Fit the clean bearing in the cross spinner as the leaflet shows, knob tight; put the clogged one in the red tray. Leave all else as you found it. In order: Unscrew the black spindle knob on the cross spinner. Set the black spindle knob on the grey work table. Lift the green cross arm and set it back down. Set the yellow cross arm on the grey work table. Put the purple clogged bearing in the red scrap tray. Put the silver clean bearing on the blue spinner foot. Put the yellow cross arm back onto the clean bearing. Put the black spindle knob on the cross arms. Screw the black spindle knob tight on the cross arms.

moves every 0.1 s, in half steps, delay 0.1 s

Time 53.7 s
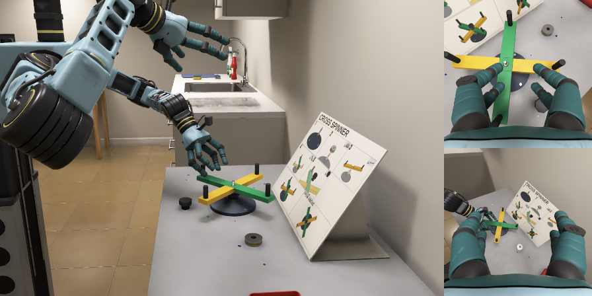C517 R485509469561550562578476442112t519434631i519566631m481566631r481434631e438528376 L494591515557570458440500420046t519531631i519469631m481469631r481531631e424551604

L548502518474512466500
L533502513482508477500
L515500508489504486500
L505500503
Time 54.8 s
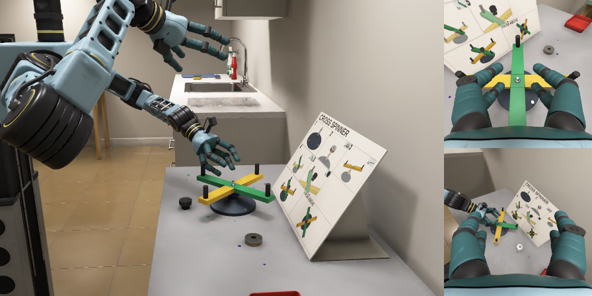C517 R486509469561550562578476442112t519434631i519566631m481566631r481434631e438528376 L502591518566551445436500423046t519531631i519469631m481469631r481531631e417554607

hold
hold
L498522502e504502497
L500544502
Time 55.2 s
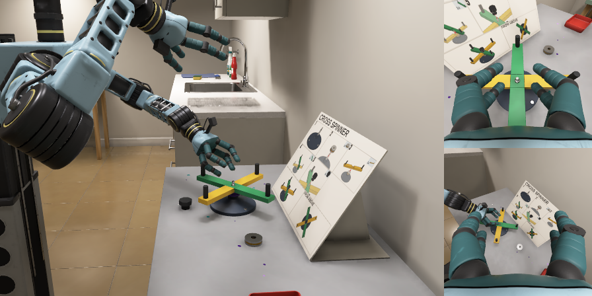C517 R485509469561550562578476442112t519434631i519566631m481566631r481434631e438528376 L502592518566551445436500423046t519531631i519469631m481469631r481531631e417554607

L500558502
L498554500
L496536501
hold
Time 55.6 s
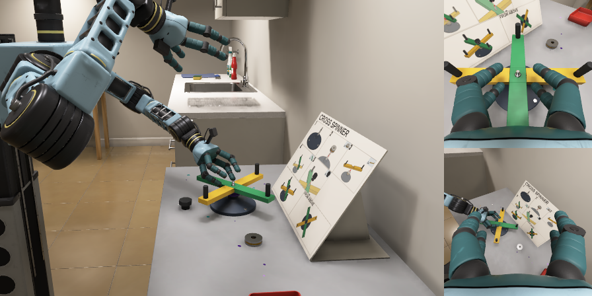C517 R486509469561550562578476442112t519434631i519566631m481566631r481434631e438529376 L502601518566551445436500423046t519531631i519469631m481469631r481531631e417556605

hold
hold
Lm500507500r500493500
Lm500507502r500493502
Lm500512499r500488499
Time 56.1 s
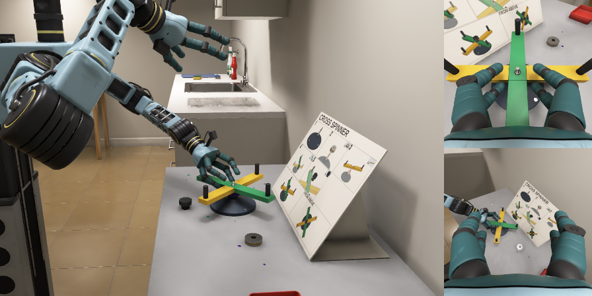C517 R485509469561550562578476442112t519434631i519566631m481566631r481434631e438529376 L502602518566551445436500423046t519531631i519469631m481469631r481531631e417558605

Lm500513498r500488498
Lm500514497r500487497
Lm500515496r500486496
Lr500486496
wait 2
Rt500512500i500488500m500488500r500512500 L498478500
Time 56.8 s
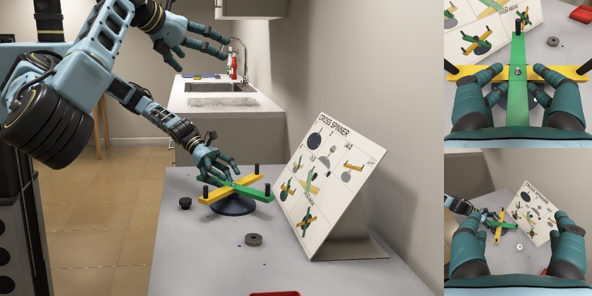C517 R485509469561550562578476442112t519434631i519566631m481566631r481434631e438529376 L502602518566551445436500423046t519531631i519469631m481477631r481523631e417558605

L498456500
Rt500511500i500489500m500489500r500511500 L500436502
Rt500510499i500490499m500490499r500510499 L501426504
Rt500511500i500490500m500490500r500510500 L511416514
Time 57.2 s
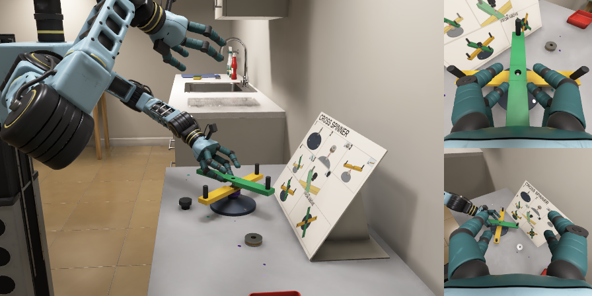C517 R486509469561550562578476442091t519446631i519554632m481554632r481446632e438529376 L502595518566551445436500423046t519531631i519469631m481477631r481523631e417555606

Rt500511500i500489500m500489500r500511500 L523408529e516440522
Rt500512500i500489500m500489500r500511500 L538406544e516430524
Rt500512500i500489500m500489500r500511500 L548404557
Rt500511500i500489500m500489500r500511500 L553404562
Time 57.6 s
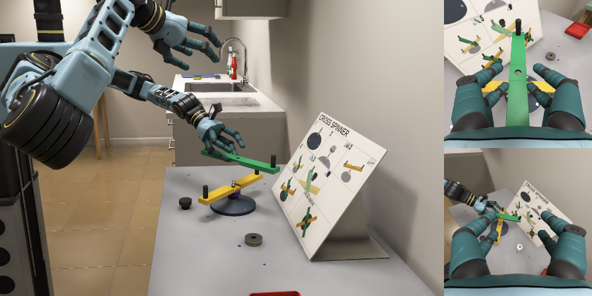C517 R486509469561550562578476442069t519458631i519544631m481544631r481456631e438529376 L506582522566552445436500423046t519531631i519469631m481477631r481523631e419546609

Rt500505500i500490500m500490500r500510500 L555402564498500500500
Rt500503500i500495500m500495500r500505500 L551408560
Rt500502500 L543420552
Rt500506499i500494499m500494499r500506499 L526446534
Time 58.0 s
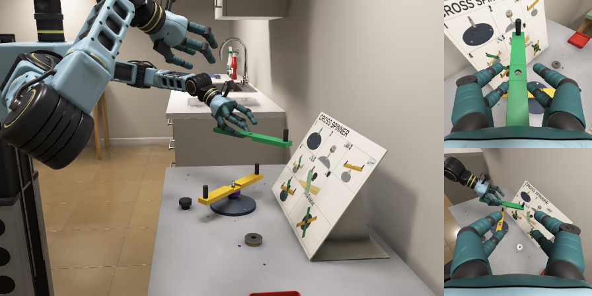C517 R486509469561550562578475442048t519468631i519533631m481533631r481467631e438529376 L516564533565552445436500424046t519531631i519469631m481477631r481523631e421536612

Rt500501500i500498500m500498500r500502500 L513472518
Rt500499500
Ri500501500m500501500r500499500
hold
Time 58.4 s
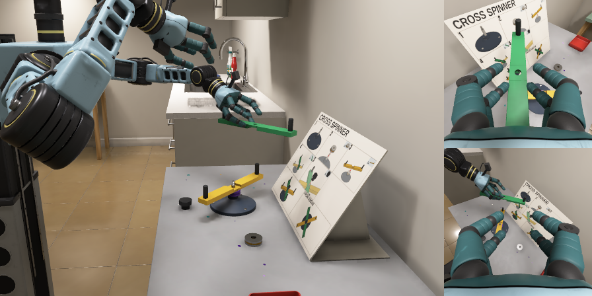C517 R485509469561550561578475442045t519469631i519530631m481530631r481470631e438529376 L519560537565552445436500424046t519531631i519469631m481477631r481523631e421533612

hold
hold
hold
R494498501
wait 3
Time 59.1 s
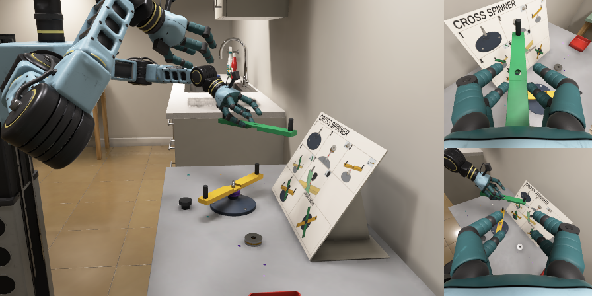C517 R485509469561550561578475442046t519469631i519531631m481531631r481469631e438528376 L519560537565552445436500423046t519531631i519469631m481477631r481523631e421533612

hold
R496500501502500502500
R493502507507498507500
R487504520517498517500e505504503
R478506538530496533500e509506505
R467508554545494551500e510508509
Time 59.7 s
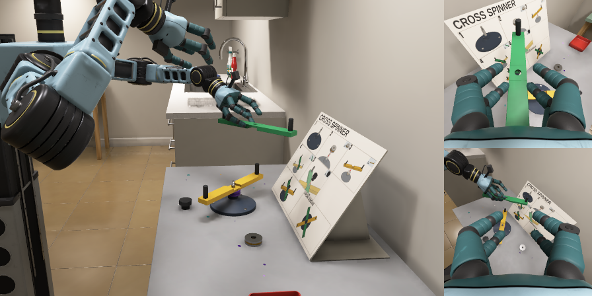C517 R484509470559550564579481442046t519469631i519531631m481531631r481469631e438529376 L519560537565552445436500423046t519531631i519469631m481477631r481523631e421533612

R457506570559494571500e514514510
R447500580571494594500e516520513
R439486585579494617500e518522513
R437472584583494642500e519524515
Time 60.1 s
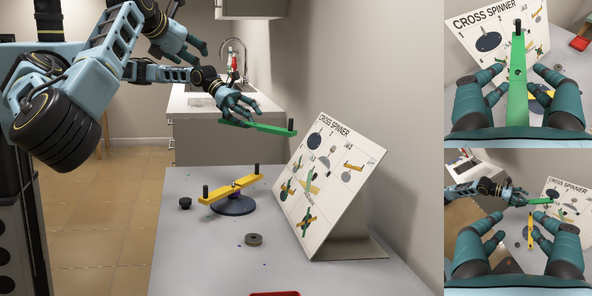C517 R478511481539546580579529446046t519469631i519531631m481531631r481469631e440531378 L519560537565552445436500423046t519531631i519469631m481477631r481523631e421533612

R442456579585494664500e522528521
R457442570582494687500e524532524
R481432558580492708500e522534525
R514432546575488727500e523536527
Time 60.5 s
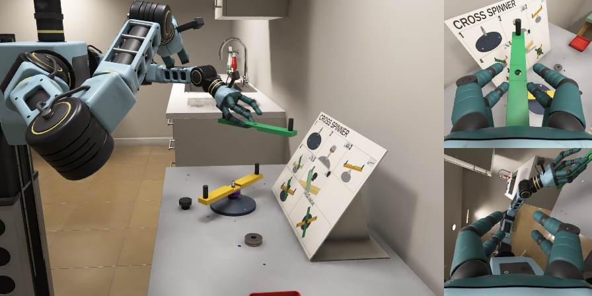C517 R467504496505520598518596480046t519469631i519531631m481531631r481469631e444535381 L519560537565552445436500423046t519531631i519469631m481477631r481523631e421533612

R552442534571484740500
R588466528566480748500
R617502523565476751500
R637548521565478751500
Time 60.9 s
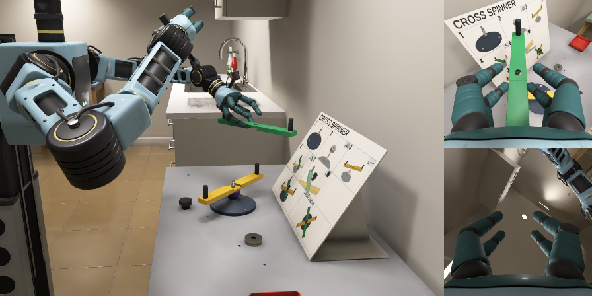C517 R473493503500475597408538510046t519469631i519531631m481531631r481469631e448540385 L519560537565552445436500423046t519531631i519469631m481477631r481523631e421533612

R644596522564482747500e516542534
R636642524561488741500e514538534
R614678525559496729500e512536533
R585704524555508716500e511530531
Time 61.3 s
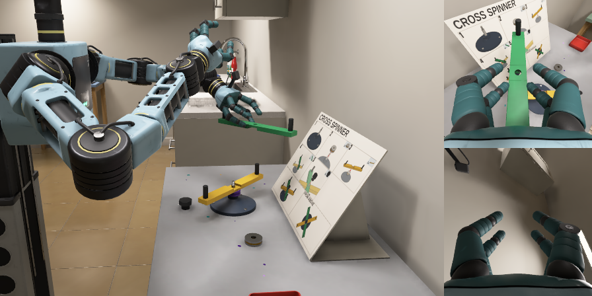C517 R498505506537467587452413487046t519469631i519531631m481531631r481469631e451547391 L519560537565552445436500423046t519531631i519469631m481477631r481523631e421533613

R552718520548518699500e511524529
R521718515539526680500e508522525
R493706507529532657500e508518523
R474684502521532634500e508516521
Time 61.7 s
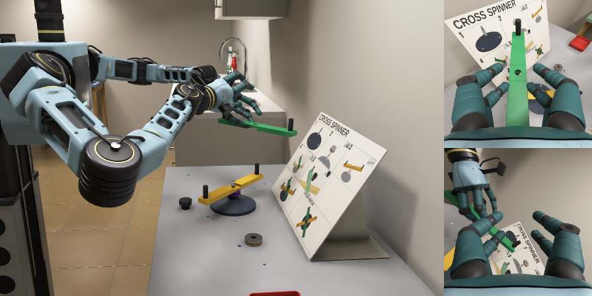C517 R510540510562505578558430459046t519469631i519531631m481531631r481469631e452552396 L519560537565552445436500423046t519531631i519469631m481477631r481523631e421533613

R463654498512532609500e507512517
R461622496506528586500e507510515
R467586495502522562500e506506513
R477554494501514540500
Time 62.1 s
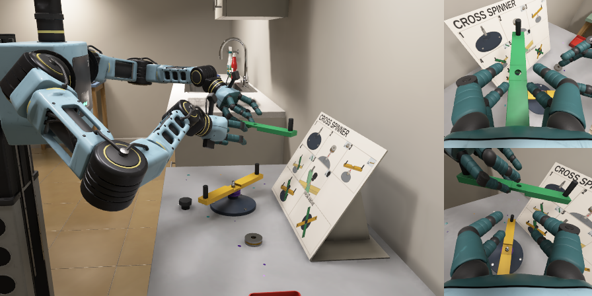C517 R507567510560538570580481442046t519469631i519531631m481531631r481469631e452555399 L519560537565552445436500423046t519531631i519469631m481477631r481523631e421533613

R487526496
hold
hold
hold
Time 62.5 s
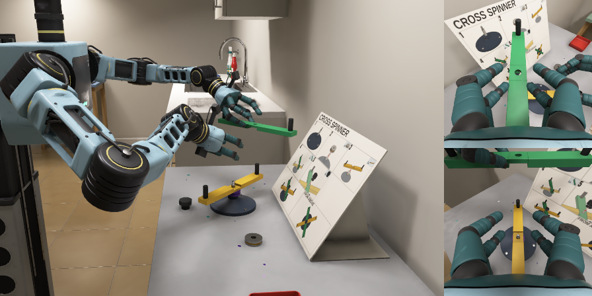C517 R503577509555551566577500436046t519469631i519531631m481531631r481469631e453555399 L519560537565552445436500423046t519531631i519469631m481477631r481523631e421533613

R496520499
R496546499
R496574499498500500500
R498588498e481530507
